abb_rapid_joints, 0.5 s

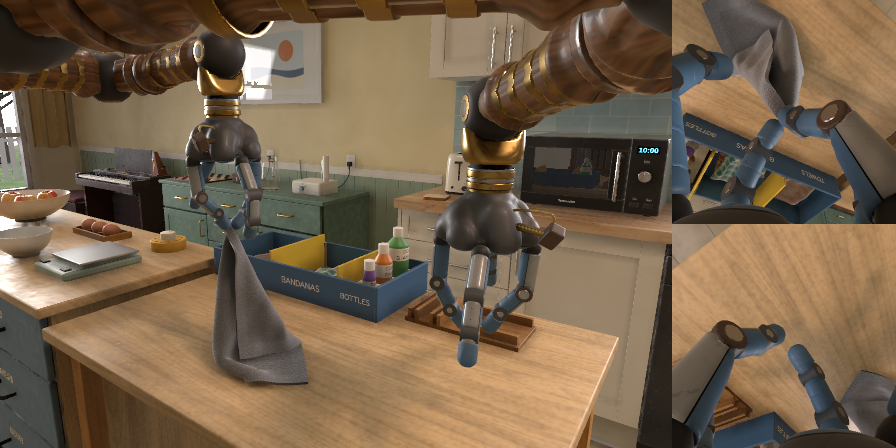R joints 80 90 -102 119 84 -80 -67, 541 -452 159, 0 0 -100, -27 96 0, 12, tips 0 -12 179, 138 0 162, 0 20 179, -139 0 161. L joints 27 87 -88 126 89 -93 87, 474 -13 249, -1 0 -100, -97 22 1, 1, tips 0 5 176, 75 0 179, -1 -15 178, -139 0 161. Torso joints 413. Base. Camera -70 -678 437, 77 60 -23, 61 -79 0
T_ROB_R: MoveAbsJ [80.0,90.0,-101.8,118.8,84.2,-79.8,-66.6], vmax, fine, tool0;
T_ROB_R: g_MoveTo 12.3;
T_ROB_R: Set_thumb [0.0,-12.0,178.8];
T_ROB_R: Set_index [137.7,-0.1,161.8];
T_ROB_R: Set_middle [-0.1,19.9,179.1];
T_ROB_R: Set_ring [-139.3,-0.2,161.1];
T_ROB_L: MoveAbsJ [26.6,87.4,-88.1,126.2,89.3,-92.7,86.6], vmax, fine, tool0;
T_ROB_L: g_MoveTo 0.8;
T_ROB_L: Set_thumb [0.0,5.3,175.7];
T_ROB_L: Set_index [74.6,0.2,178.8];
T_ROB_L: Set_middle [-0.8,-15.1,177.5];
T_ROB_L: Set_ring [-139.0,-0.2,161.4];
Set_torso [412.9];
Set_base [0.0,0.0,0.0];

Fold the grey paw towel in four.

T_ROB_R: MoveAbsJ [80.0,90.0,-101.7,118.7,84.3,-79.8,-66.6], vmax, fine, tool0;
T_ROB_R: g_MoveTo 12.5;
T_ROB_R: Set_thumb [0.0,-12.2,178.8];
T_ROB_R: Set_index [138.2,-0.1,161.7];
T_ROB_R: Set_middle [-0.3,20.0,178.3];
T_ROB_R: Set_ring [-139.0,-0.2,161.6];
T_ROB_L: MoveAbsJ [33.0,85.2,-93.1,129.5,84.4,-90.8,83.3], vmax, fine, tool0;
T_ROB_L: g_MoveTo 0.0;
T_ROB_L: Set_thumb [0.0,-4.8,168.9];
T_ROB_L: Set_index [74.3,0.2,179.0];
T_ROB_L: Set_middle [0.2,-2.1,170.4];
T_ROB_L: Set_ring [-139.1,-0.2,161.4];
Set_torso [412.1];
Set_base [0.0,0.1,0.0];
